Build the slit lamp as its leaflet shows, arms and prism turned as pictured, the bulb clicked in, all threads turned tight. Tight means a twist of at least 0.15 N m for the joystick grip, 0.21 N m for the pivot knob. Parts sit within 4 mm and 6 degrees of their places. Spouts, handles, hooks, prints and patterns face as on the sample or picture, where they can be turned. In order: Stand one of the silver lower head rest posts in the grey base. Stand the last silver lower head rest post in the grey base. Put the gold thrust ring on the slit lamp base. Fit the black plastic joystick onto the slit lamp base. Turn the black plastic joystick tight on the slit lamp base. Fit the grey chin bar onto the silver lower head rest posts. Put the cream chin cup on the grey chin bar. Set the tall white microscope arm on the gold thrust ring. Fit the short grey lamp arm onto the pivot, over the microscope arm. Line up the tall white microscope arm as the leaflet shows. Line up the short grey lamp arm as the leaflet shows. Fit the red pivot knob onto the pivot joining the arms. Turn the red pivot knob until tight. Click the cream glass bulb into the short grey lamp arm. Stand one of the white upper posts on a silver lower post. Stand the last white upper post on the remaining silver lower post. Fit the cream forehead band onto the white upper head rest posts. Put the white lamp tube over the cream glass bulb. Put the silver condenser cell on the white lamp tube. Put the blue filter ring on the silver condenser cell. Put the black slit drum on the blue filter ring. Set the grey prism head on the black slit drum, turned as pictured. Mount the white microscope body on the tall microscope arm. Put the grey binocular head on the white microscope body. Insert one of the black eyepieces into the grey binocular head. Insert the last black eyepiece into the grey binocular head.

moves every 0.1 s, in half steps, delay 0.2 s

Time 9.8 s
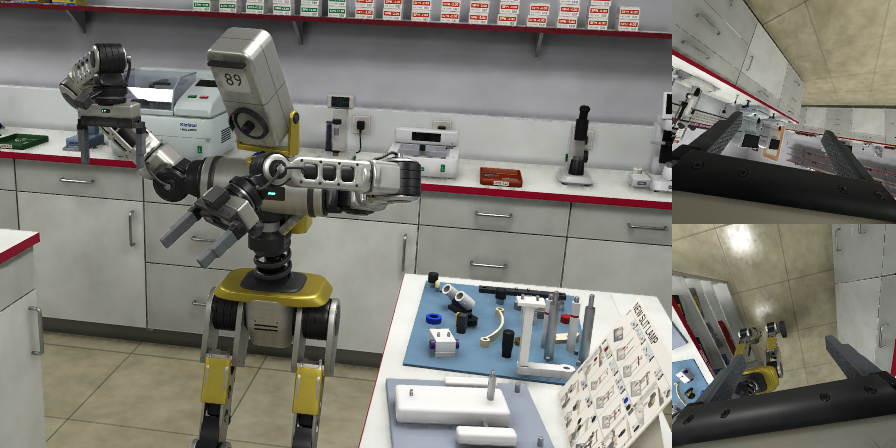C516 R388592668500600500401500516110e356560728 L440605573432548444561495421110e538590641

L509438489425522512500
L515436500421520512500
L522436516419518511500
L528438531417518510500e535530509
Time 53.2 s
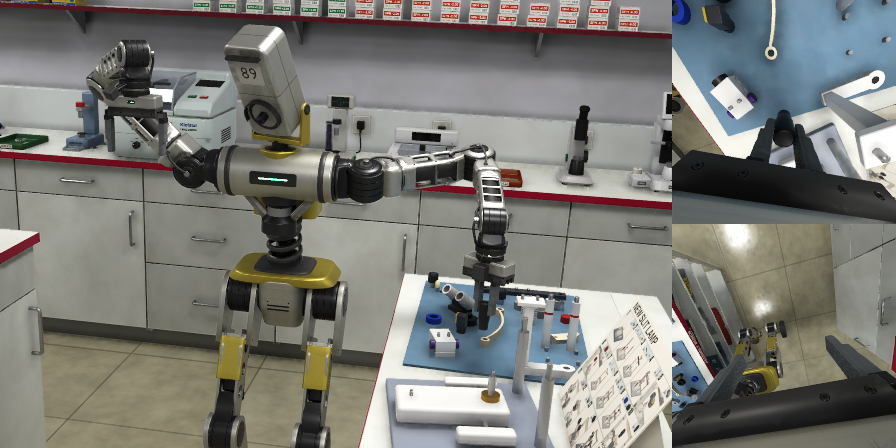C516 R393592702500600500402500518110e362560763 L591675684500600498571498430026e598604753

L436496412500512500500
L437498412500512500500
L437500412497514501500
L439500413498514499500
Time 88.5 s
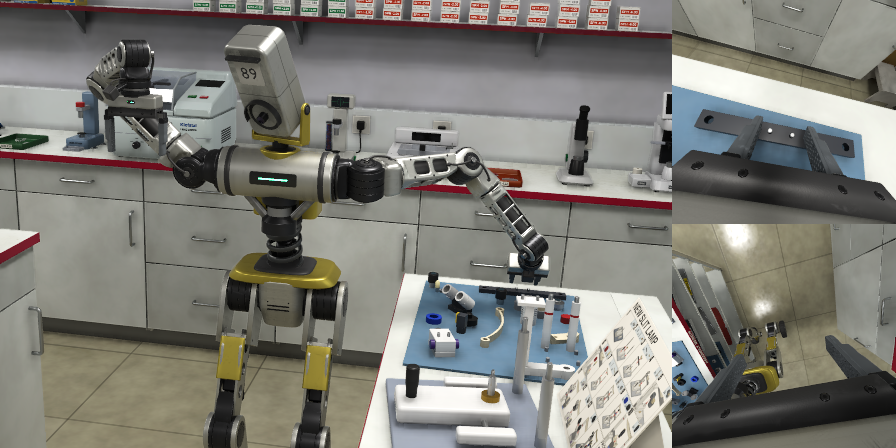C516 R393592702500600500402500518110e362560763 L646699807511570570599499485058e591610777

hold
hold
L499500502500500500460
L500500500500500500460
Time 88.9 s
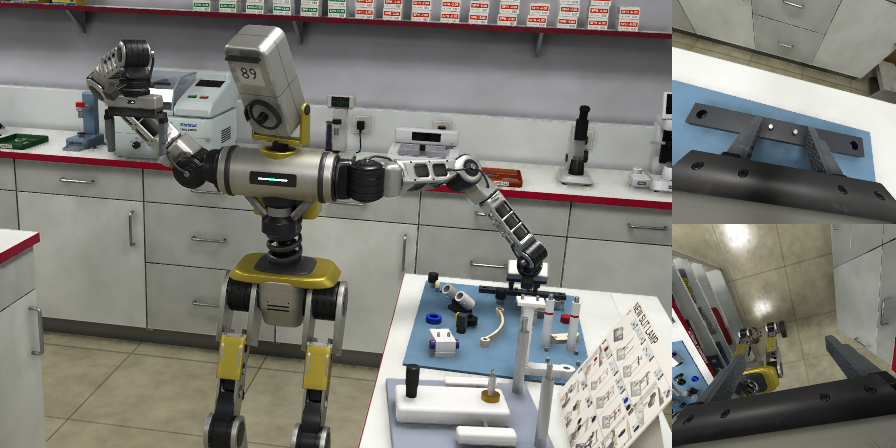C516 R393592702500600500402500518110e362560763 L646702806511570570599500485058e590613778

L500500500500500500460
L500500500500500500490
L500500500500500500490
L500500500500500500490
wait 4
Le493510512
Le485524526
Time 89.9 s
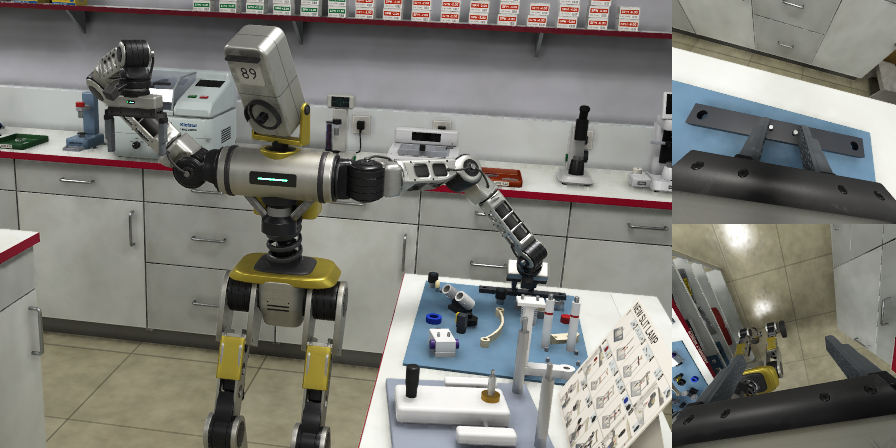C516 R393592702500600500402500518110e362560763 L646702806511570570599500485040e590613778

Le476536535
Le474542535
Le474546530
Le475548524
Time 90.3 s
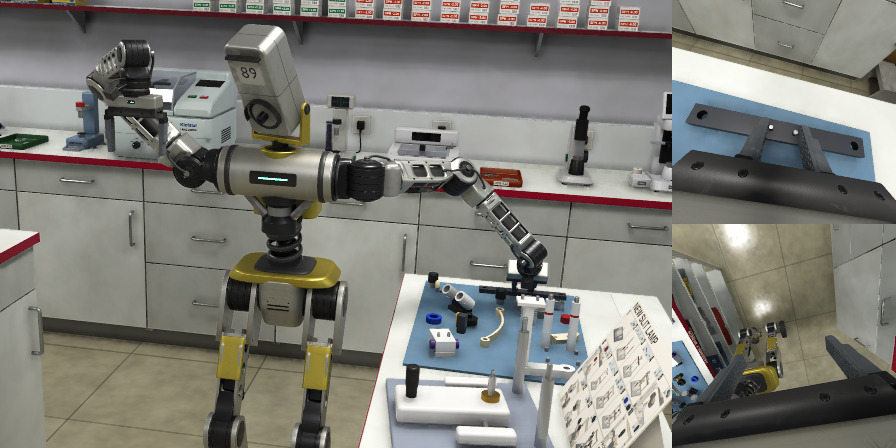C516 R393592702500600500402500518110e362560763 L646702806511570570599500485040e586619784

Le474542519
hold
hold
hold
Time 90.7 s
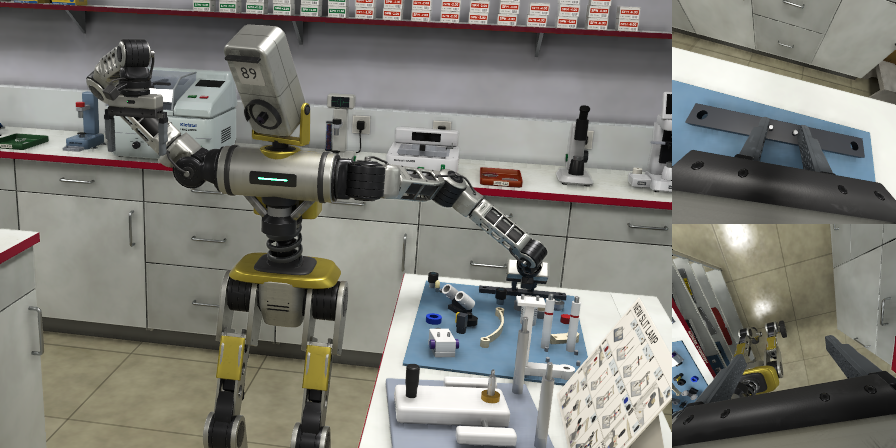C516 R393592702500600500402500518110e362560763 L646702806511570570599500485040e581627788

L503484499e502480501
L502466494e509458499
L503454477497506503500e507454503
L506448455495512507500e510448498
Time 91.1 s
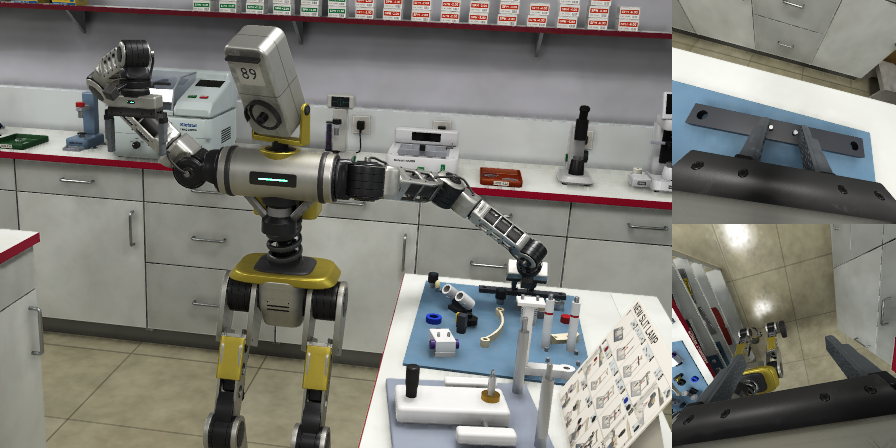C516 R393592702500600500402500518110e362560763 L647700806511570570599500485040e582623788

L509442432494516508500e516440487
Re498502499 L511440413492518509500e517448481
L512442405491518511500e516462478
L514444402492520509500e517474477
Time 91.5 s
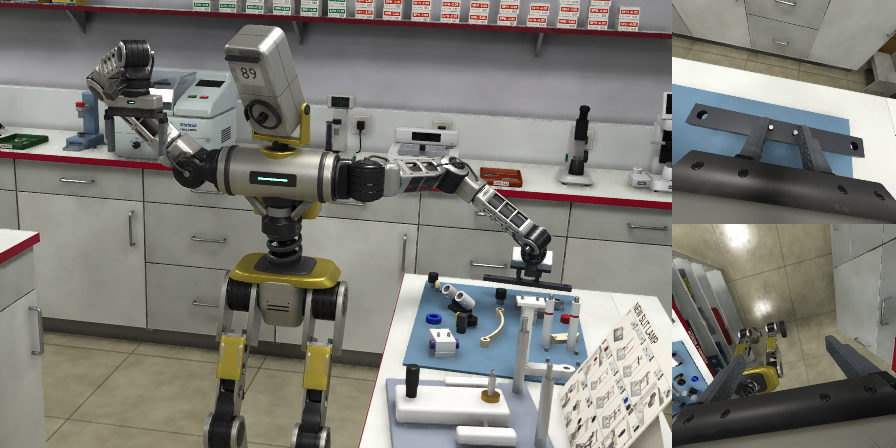C516 R393592702500600500402500518110e362560763 L648689795514574566597504476040e585612787

L514446402492520508500
L511446403491520507500
L506448400491522507500
L499450400492522508500e513486475
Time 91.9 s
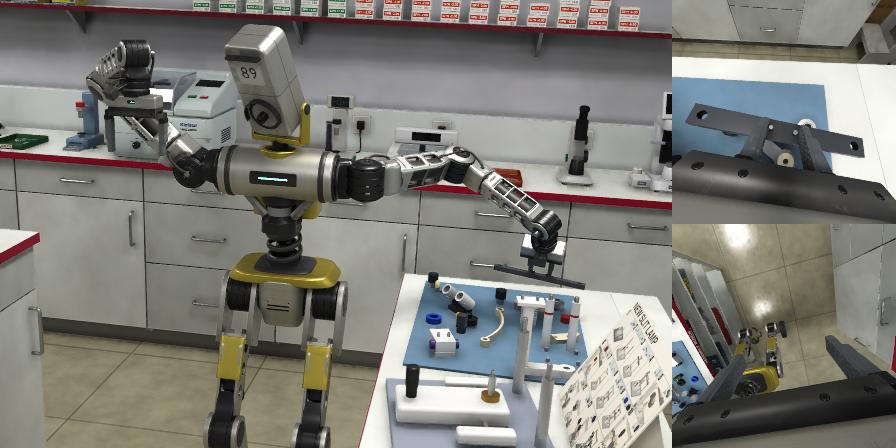C516 R393592702500600500402500518110e362560763 L651677774518579559592508461040e588606781

L494452397493522506500e514492473
L489456398494522504500e514494471
L483458397494522504500e516496468
L477460397494522504500
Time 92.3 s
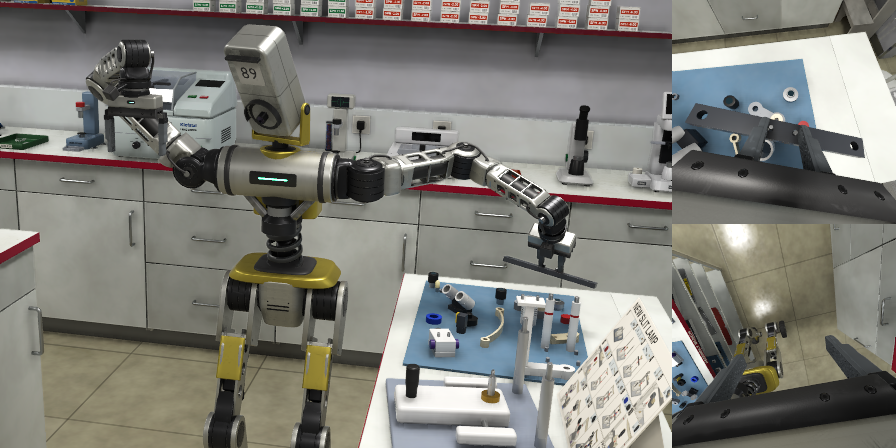C516 R393592702500600500402500518110e362560763 L650666752523583551584510446040e591604776

L468464397493522501500
L463468399494524499500
L457470401496524500500e515512465
L456472400496524500500e517522461
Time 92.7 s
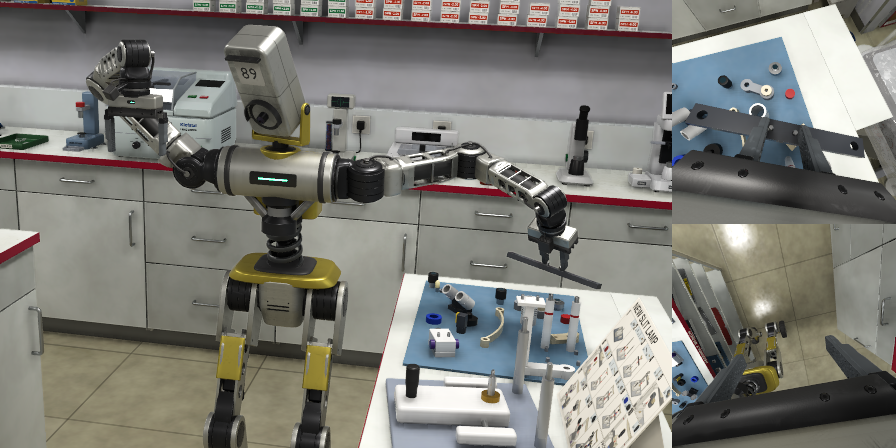C516 R393592702500600500402500518110e362560763 L644658730529586542573508433040e594602768

L454476400494524498500
L451478401494522498500
L451480401497524497500
L455480398498524495500
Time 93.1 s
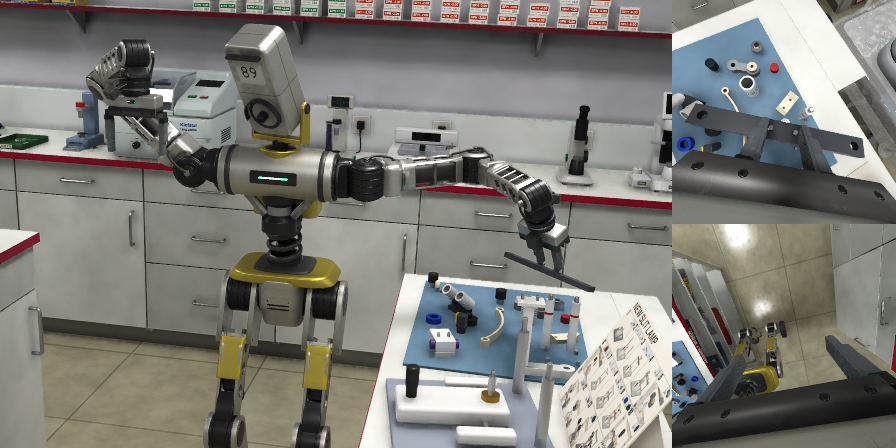C516 R393592702500600500402500518110e361560763 L635653709537587533560505420040e597605759

L457484397498524495500e510516426
L458486395498524495500e506520420
L462486395497524492500
L465488394499524491500
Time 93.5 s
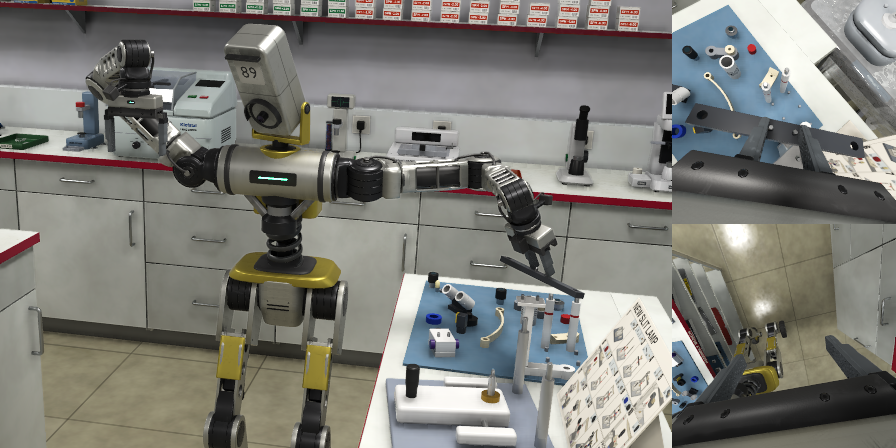C516 R393592702500600500402500518110e362560763 L625649687545586525545502411040e599608743

L468492391499524491500
L471494390500524489500
L474496389499524487500
L476500389499524487500
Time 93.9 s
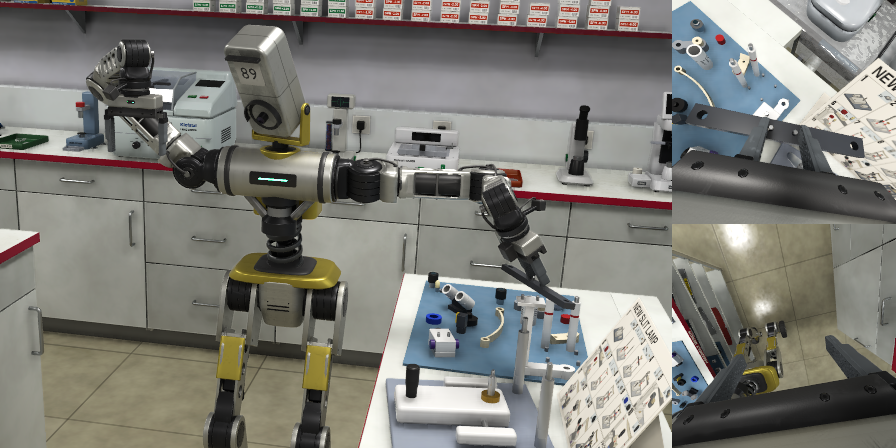C516 R393592702500600500402500518110e362560763 L617647664553583515529499404040e597612723

L476502388501522487500e463514413
L477504390502522486500
L481508398502522486500
L485516413501518487500
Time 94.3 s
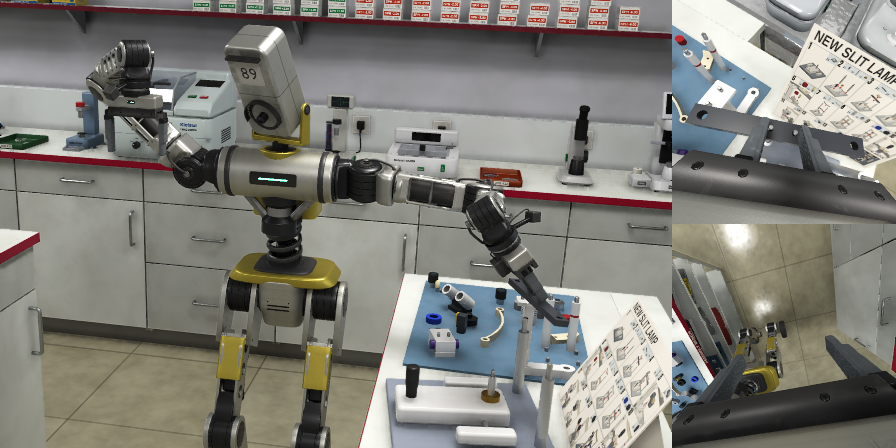C516 R393592702500600500402500518110e362560763 L612647640563578507512498401040e589615704

L490524437502514490500
L494530463501510492500
L498524484500506496500
L502512496
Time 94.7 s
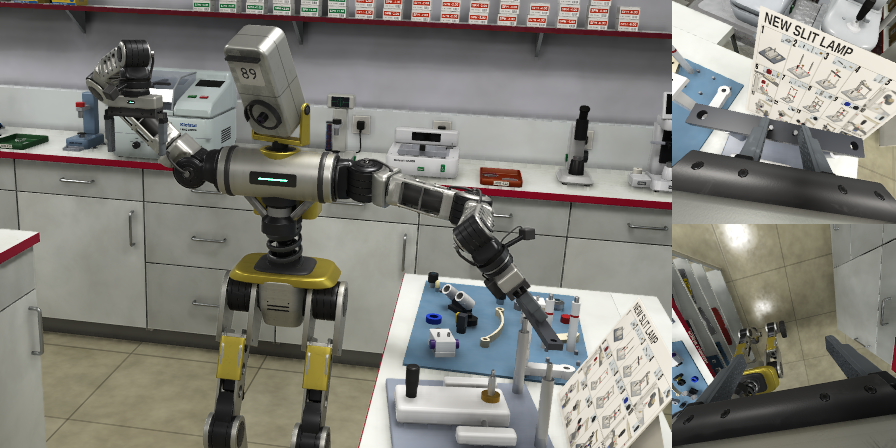C516 R393592702500600500402500518110e362560763 L609651623569572500500500400040e582618694

L501504498
L500502500
hold
hold
